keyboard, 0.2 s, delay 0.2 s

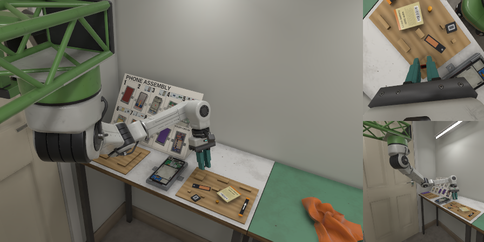R 135 730 928, 18 94 -29, -85 0 -53, 20. Base. Camera 1597, 3 50 87, 100 -6 0

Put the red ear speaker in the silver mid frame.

> a7 w6 e16 x1
